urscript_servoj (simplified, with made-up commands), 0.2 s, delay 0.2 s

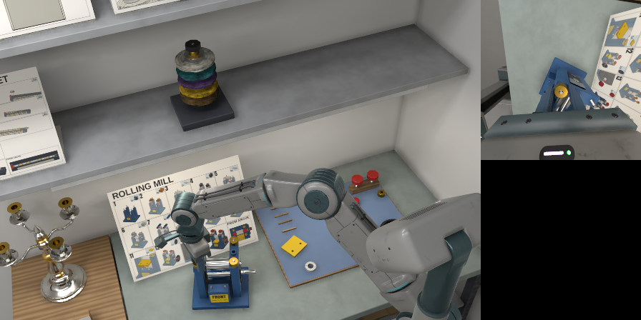R joints -28 47 32 74 -25 66 -41, 490 441 180, 0 0 -100, 98 20 0, 31. Torso joints 579. Base. Camera -442 553 1417, 71 -20 -68, -33 -94 -6
servoj([-0.4845, 0.8186, 0.5500, 1.2913, -0.4309, 1.1508, -0.7091])
rq_move(184)
set_torso([0.579])
set_base([0.000, 0.000, 0.0000])

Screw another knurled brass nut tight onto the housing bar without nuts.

servoj([-0.3918, 0.8712, 0.7372, 1.2918, -0.5881, 1.1954, -1.5426])
set_base([0.000, 0.000, 0.0001])
